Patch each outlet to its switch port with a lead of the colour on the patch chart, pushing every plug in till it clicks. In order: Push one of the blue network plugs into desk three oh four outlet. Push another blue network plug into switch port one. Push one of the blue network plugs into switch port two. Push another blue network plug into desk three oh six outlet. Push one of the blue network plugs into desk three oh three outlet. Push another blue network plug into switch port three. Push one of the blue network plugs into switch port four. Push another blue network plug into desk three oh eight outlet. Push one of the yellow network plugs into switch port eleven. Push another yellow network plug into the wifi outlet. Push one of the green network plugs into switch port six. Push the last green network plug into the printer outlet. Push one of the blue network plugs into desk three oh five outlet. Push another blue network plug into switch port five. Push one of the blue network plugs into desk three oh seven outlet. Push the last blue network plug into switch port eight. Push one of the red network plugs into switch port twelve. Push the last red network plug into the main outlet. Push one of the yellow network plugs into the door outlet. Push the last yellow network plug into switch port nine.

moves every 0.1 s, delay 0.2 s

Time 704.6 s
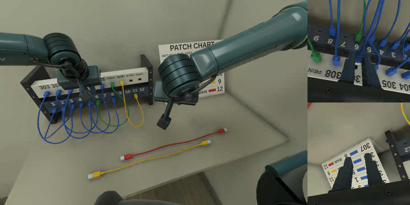C539 R517570336512577562402500519023e581505311 L440570351485584552404501471013e400507268 E483539

L497500509
L498500508
L498500507
L499500507
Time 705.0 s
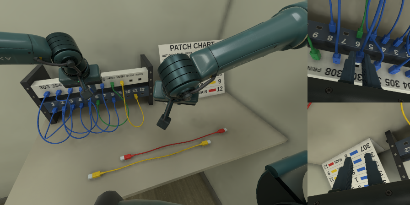C539 R517570336512577562402500519023e581505311 L439570355484584552404500471013e401508270 E483539

L498500508
L497500509
L497500511
L497500512
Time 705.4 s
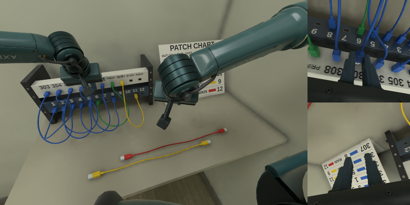C539 R517570336512577562402500519023e581505311 L438570358484584552404500471013e402509272 E483539

L496500513
L496500513
L498500508
L499500503
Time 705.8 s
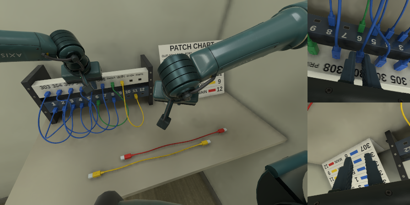C539 R517570336512577562402500519023e581505312 L437570361484585551404500471013e403510273 E483539

L501500498
L501500497
hold
hold
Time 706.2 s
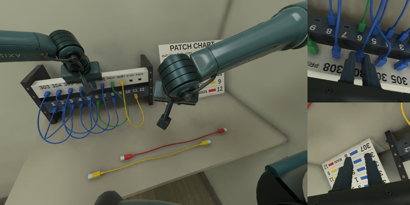C539 R517570336512577562402500519023e581505311 L437570360484584552404500471013e402509271 E483539

R505502499500503500500 L501500498499500500510
R511506499500506500500 L502499497
R520511499500511500500 L502495495
R527516500500515500500 L502492493
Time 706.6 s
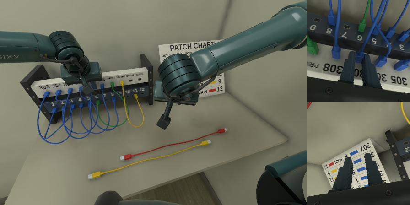C539 R519571336514577562402500522023e582505311 L438570359484584552404500471022e402509272 E483539

R532518500500518500500e507507500 L504487487500499500500
R534519500501520500500 L508485481500496500500
R534518499501520500500 L512490478500491500500
R534520499500520500500 L515499478500487500500e513486500
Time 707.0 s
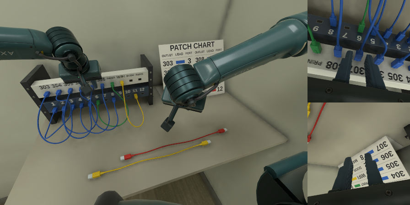C539 R530578336527577557410500543023e585508311 L439566355484584552405500470023e401506269 E483539

R535520500500520500500 L517507478500483500500e519488505
R535519500500520499500 L517511478500481500500e522491508
R534519499500519499500 L518512478500480500500
R533519499500519500500 L518512478499481500500
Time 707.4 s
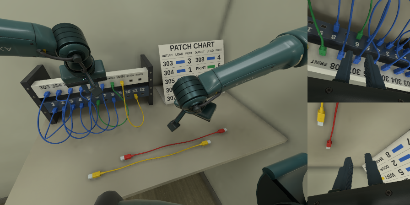C539 R544586335543577548426499567023e590514311 L446567346474584548412500452023e408501270 E483539

R534520500500520500500 L518512478499481500500
R534519500500520500500 L518512478500481500500
R532518500500519500500 L518512477500480500500
R530517499500517500500e516520493 L518512477500480500500
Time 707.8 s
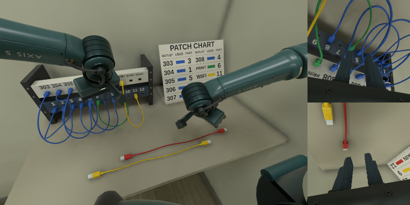C539 R559594335555577533448500585023e597521309 L453572337462584538429500430023e418500275 E483539

R523513499500513500500e513518494 L518512478500481500500
R515509500500509500500 L518512478500481500500
R507503501 L518511478500481500500
L518512478500481500500
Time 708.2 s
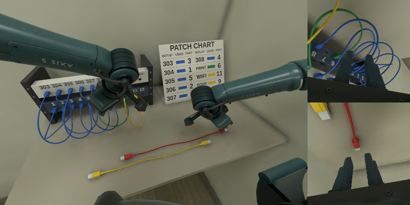C539 R570600335561577520468500595023e602527307 L461577327453584527451500413023e428501279 E483539

R500500500 L518513479500481500500
L517515480500480500500e522508507
L515518483500480500500e521510508
L514521485500481500500e518514509
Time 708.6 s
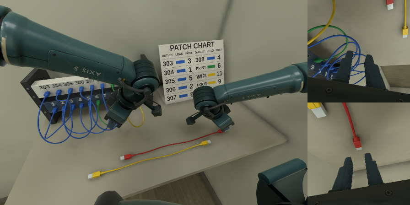C539 R571601335561577519470500595023e603527307 L468582318448584512478501403023e437504282 E483539

L513524486500481499500e515517509
L513525487500481499500
L513524488500482500500
L512522489500483500500e508522509
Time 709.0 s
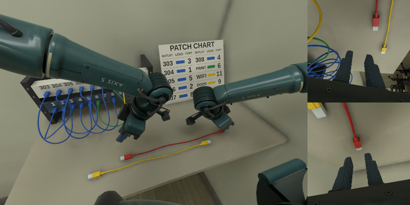C539 R571601335561577519470500595023e603527307 L474591312447585497506500400023e444510286 E483539

L509517492500487500500e501521508
L505512495500491499500e498516506
L502506497e498508503
L501502499500499500500
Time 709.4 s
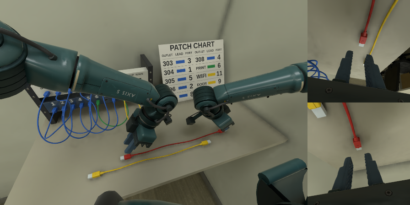C539 R571601335561577519470500595023e603527307 L478599308449585485527500404023e446518289 E483539

hold
hold
R501504501 L498505500
R503509501 L497510499
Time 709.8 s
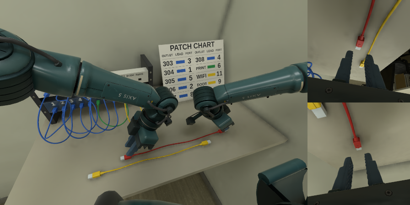C539 R571601335561577519470500595023e603527307 L479600307449585484530500405023e446519289 E483539

R504516502501501500500e501511502 L495516499500501500500e494513504
R504520503e502516502 L495520499e491520505
R503519502 L497519499500501499500e493517504
R502514501 L499515500e498510502
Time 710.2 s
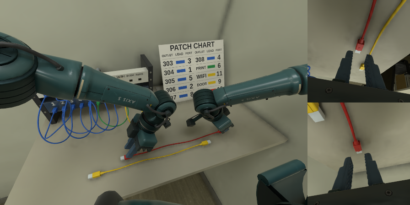C539 R572606336561577519471500596023e603531308 L477605307449585485529500404023e444524291 E483539

R501508500 L500509500e500505501
R500505500 L500505500e501504501
hold
hold
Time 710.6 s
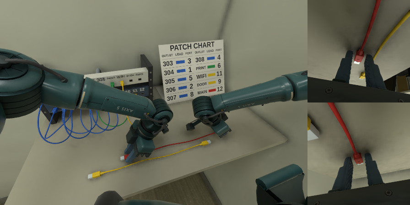C539 R573611336562576519471499596023e603533308 L477611307450585485528500404023e444527291 E483539

hold
R499502500499500501484 L500501500500500500484
hold
hold
hold
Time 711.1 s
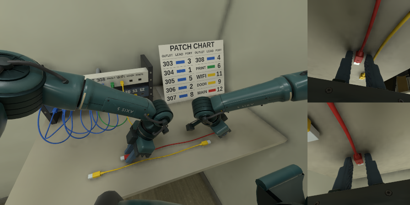C539 R573611336562577519471500596014e602533309 L477611307450585485528500404017e444528291 E483539

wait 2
R500499501 L500498500
R500495501 L500494500
R497487501501498500500 L499487501500502500500
R492479502501495500500 L497480503500505500500
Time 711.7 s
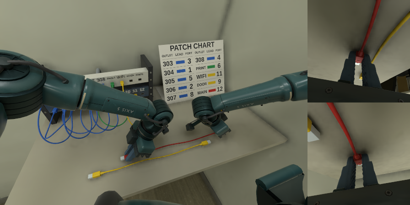C539 R573611336561577518471500596013e603533308 L477610307450585485528500404013e443527291 E483539

R484476504500491499500 L495476506500509500500
R476476507499486499500 L493475510500514500500
R471476509500483500500 L492476512500518500500
R468476509500481500500 L490476513500519501500
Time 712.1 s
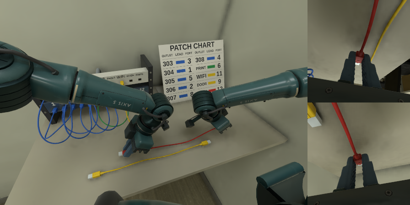C539 R568602338559577525462500593013e601529309 L475602309449585490519500402013e441521289 E483539

R467477509500480500500 L491476512500519501500
R467477509500480500500 L490476512500519500500
R467477510500481501500 L490477512500519500500
R467477510500481500500 L490477513500519500500
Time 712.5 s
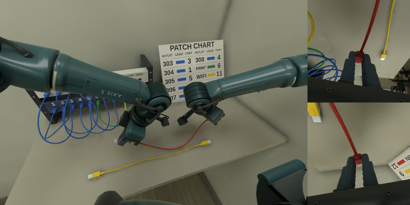C539 R555592341550577540438500578013e596523311 L472592314447585505491500400013e436513286 E483539

R468477510500480500500 L491477513500520500500
R468477509500480500500 L491477513500520500500
R466478509500480500500e491484500 L490478513500519500500
R465481510500481500500 L489480515500519500500
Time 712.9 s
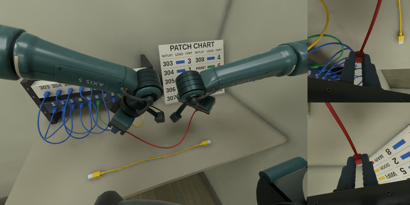C539 R541583345537577552419500558013e592518312 L468582319451585520464501407013e429507282 E483539

R464483511500481500500 L488484518500520500500
R463486511499480501500 L487487522500520500500
R463488511499480501500 L487489524500519500500
R462490511500480500500 L487489524500519500500
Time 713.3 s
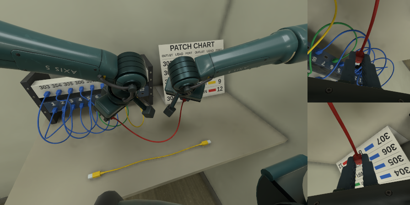C539 R527575349521577560406500533013e587513313 L463574326458584533439501421013e420504278 E483539

R461490511500480500500 L486490524500520500500
R461490511500480500500 L485490524500520500500e479501490
R462490511500481501500 L486490524500519500500
R462490511500481500500 L487489524500519500500
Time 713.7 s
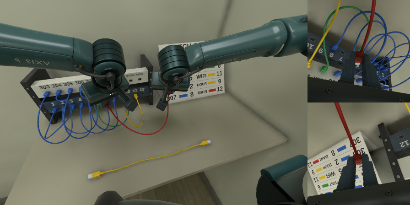C539 R510570354503578563400500505013e581512315 L457570336469585543419500441013e411505274 E483539

R465495510500482500500 L488491521500518500500
R470503509500485500500 L489492518501515500500
R479516508500489501500e491507506 L493494513501511500500
R489530507500494501500 L497497507500506500500
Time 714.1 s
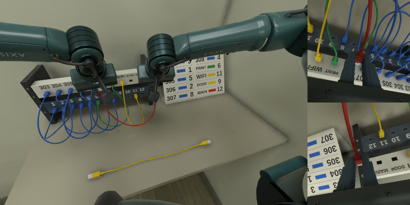C539 R495567358486578561402500479013e576513317 L452566345481584550407500464013e404507271 E483539

R495538508 L499499503
R496539509
R496533512500500500500
R495527514
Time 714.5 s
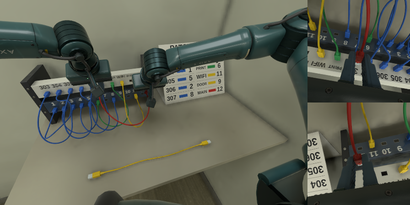C539 R491579362481578560404499471013e572519321 L450564348485584552404500471013e402508271 E483539

R496519514
R497513511
R498507506
hold
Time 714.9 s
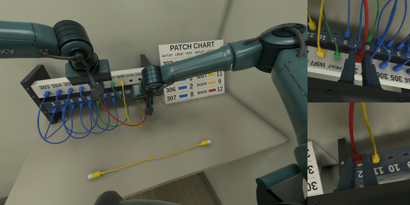C539 R489590367482578560404499472013e569524323 L450564348485584552404500471013e402508271 E483539

hold
hold
R499499505
R499498508
R498499509500499500500
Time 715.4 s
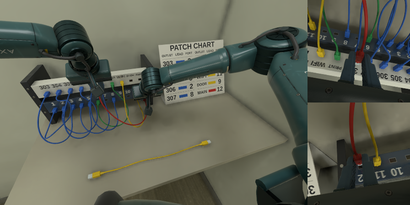C539 R488591369481578560404499471013e569525323 L450564348485584552404500471013e402508271 E483539

R498500507
R498500507
R498500507
R497500509
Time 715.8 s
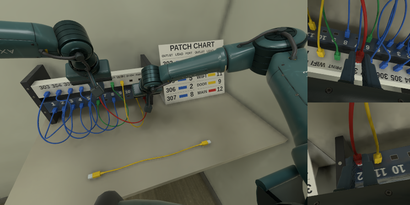C539 R488591372481577560404499471013e568525324 L450564348485584552404500471013e402508271 E483539

R497500511
R497501512501500500500
R496501514
R497501513
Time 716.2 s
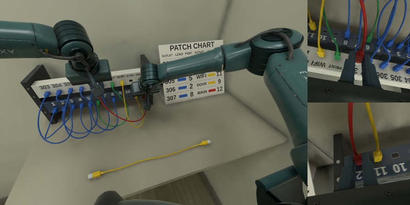C539 R487591375481578559404499471013e566526324 L450564348484584552404500471013e402508271 E483539

R498500509
R500500504 L499502502
R501500499
R501500498
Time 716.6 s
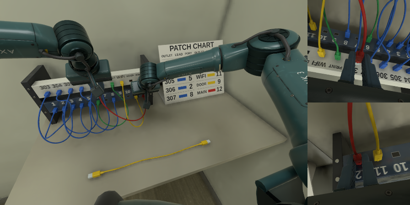C539 R486591376481578559404500471013e566526325 L450564348484584552404500471013e402508271 E483539

hold
hold
hold
R501500498500500500510
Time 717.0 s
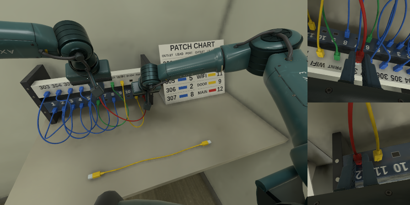C539 R487591375481577561404499471013e567526324 L450564348485584552404500471013e402508271 E483539

hold
hold
hold
R500499500
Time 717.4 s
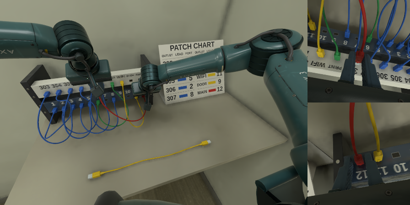C539 R487591375481577561404499471023e567526324 L450564348485584552404500471013e402508271 E483539

R501496497e501493498
R502491492e503491497
R504482484500501500500
R507473479499502500500
R509464475498504499500
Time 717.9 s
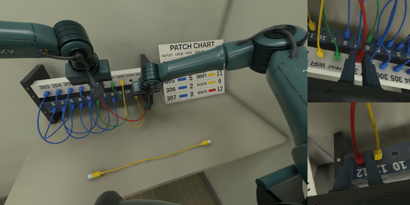C539 R488588372481577561404499471023e568522323 L450564348485584552404500471013e402507271 E483539

R511459474497506499500 L501500500
R516461474496508499500 L507501502
R524468476495510499500 L517501506
R536481478495510499500 L531502511
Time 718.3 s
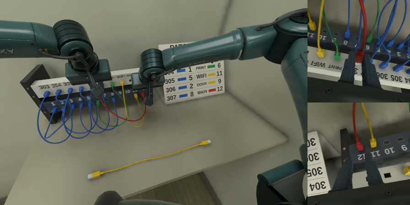C539 R492573362485579560403499477023e574514319 L450564348485584552404500471013e403507271 E483539

R546493479495510499500 L542503515
R553501480495510499500e540501482 L550504517
R555504481495510499500 L552504518
R555505480495510499500 L551504518
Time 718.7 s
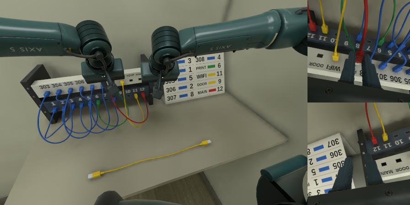C539 R507566352494583556400499490023e587512312 L464565353484584551404500471013e417509280 E483539

R555506480495510499500 L547504519
R555505481495510500500 L535506520
R555505481495510500500 L522508521
R553505482495509500500 L508508518
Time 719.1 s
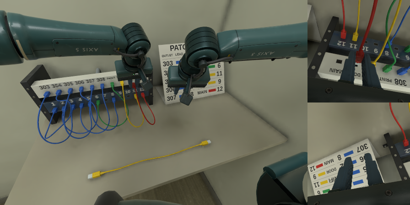C539 R530568344502586550400499504023e605518302 L484567360484585551404500471013e436513287 E483539

R549505483495509500500 L501506512
R538504487496507500500 L498502506
R525502491497504499500 L499501502
R512501496499502499500 L499500501
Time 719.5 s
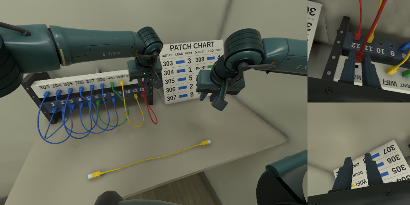C539 R551570337507589544401499517023e619530289 L488570367485584551404500471013e441517288 E483539

hold
R501500500
hold
hold
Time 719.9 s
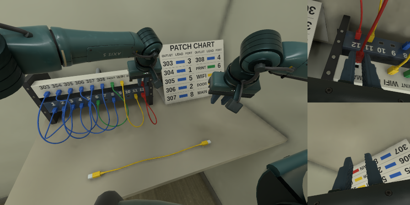C539 R555570335508590543402500519023e620532286 L488570367485584552404500471013e441517288 E483539

L498501505
L496501510500501499500
L497501510
L498500508
L499500507
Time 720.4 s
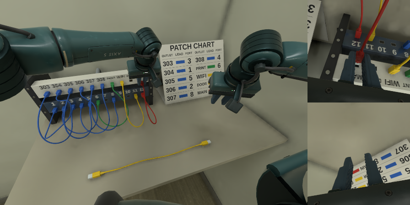C539 R555570335508590543402500519023e620532286 L487571370486584552404501472013e441519289 E483539

L498500508
L497500509
L497500511
R500501501 L497500512
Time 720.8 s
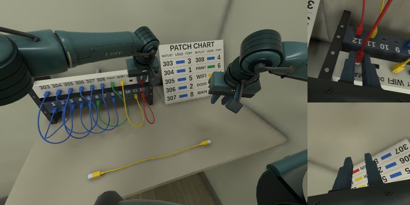C539 R555570335508590543402500519023e620532287 L486570373486585551404501472013e443520290 E483539

L496500514
L496501514
hold
L499501504
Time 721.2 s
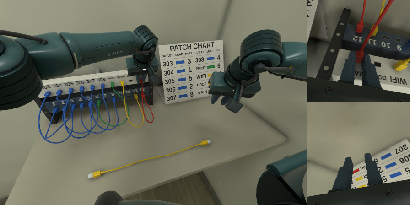C539 R555570335508590543402500519023e620532287 L485570375486586550404500472013e445522290 E483539

L501501499
L501501498
hold
hold
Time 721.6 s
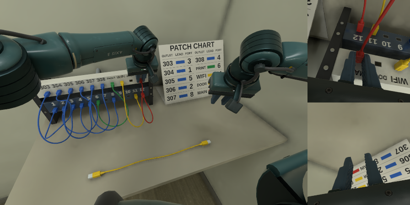C539 R555570335508590543402500519023e621532286 L485570374485584552404501472013e443521289 E483539

hold
R499502500499504500500 L501500498499500500510
R498505501499507500500
R497510500500511500500 L502496496
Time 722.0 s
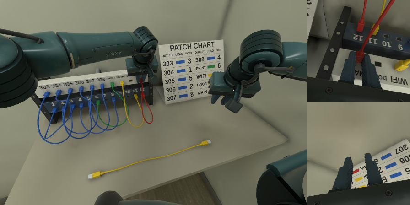C539 R555571335509590542402500521023e620531287 L485571374486584552404501472016e443521289 E483539

R496513498500515500500e491488512 L502491493
R496515495501517500500 L502486485500498500500
R496515494501518500500 L500485478500496500500
R496517493501518500500 L496491473501491500500e491480493
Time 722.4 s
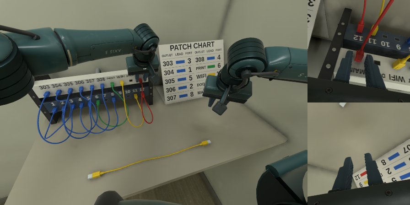C539 R554575335517590540408500540023e616527292 L486567371485585551404501471023e442518288 E483539

R495517493501518499500 L491500471501487501500
R496517492501518499500 L487507469501483501500
R496517491502517499500 L485511467501481501500
R496517490502517499500 L485512466501480501500
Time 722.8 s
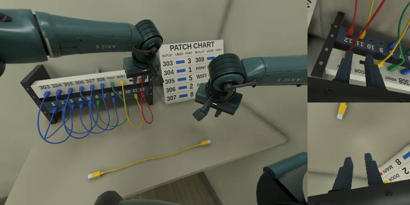C539 R552583332528589535422500562023e610524299 L483566359476584550411501455023e438511286 E483539

R496517490502517499500 L485512467501480502500
R496518490501517499500e480496517 L485512467501480502500
R497518489501517498500 L485512467501481501500
R497517489501517498500 L484512466501481501500
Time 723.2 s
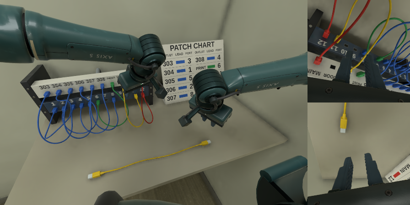C539 R550590328538588529439500579023e602523307 L477572345461582542427501432023e436508284 E483539

R497517489501517498500 L484512466501480502500
R497517489501515498500 L485512467500480502500
R498516490501514498500 L486512467500480502500
R498512491501510498500 L485513467500480501500
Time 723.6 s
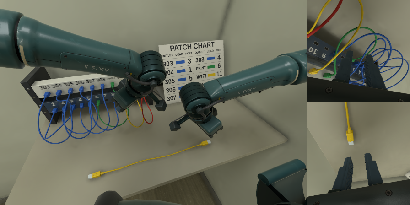C539 R549597323547586520460500592023e594525313 L471577331450581531448501414023e435507283 E483539

R499508494501507499500 L485513467500481501500
R499504497 L486514467500481502500
L487515468500480502500
L488518469500480502500
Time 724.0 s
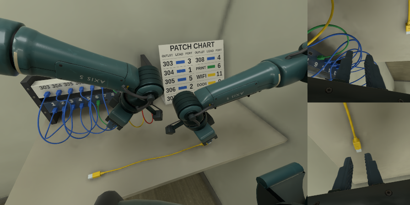C539 R548601320551585516470500596023e590526316 L465582317442580516474500403023e433507283 E483539

R500500500 L489521470500481502500e500507503
L490523470500481502500
L491523471500481502500
L492522472500481501500
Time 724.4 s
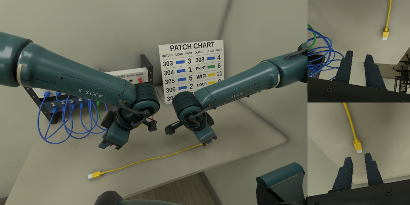C539 R548601320550585516470500595023e590526316 L460591304437578499502500400023e432510285 E483539

L492521474499482501500
L494515481499487501500
L496510487499492501500
L498505493500496501500
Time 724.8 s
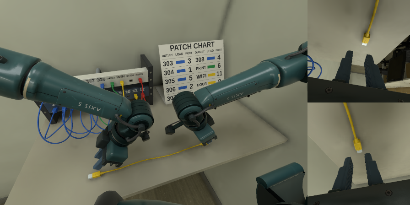C539 R548601320550585516470500595023e590526316 L457599294438577483526500403023e430515286 E483539

L499502498500498500500
hold
hold
R501504501 L499504500
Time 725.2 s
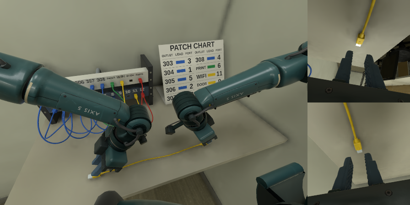C539 R548601320550585516470500595023e590526316 L456600292439576481530500405023e430516287 E483539

R502510502 L497510500500501500500
R503516502 L496517499
R503520502500501500500 L495520499500501499500
R503519501e496506503 L496519500
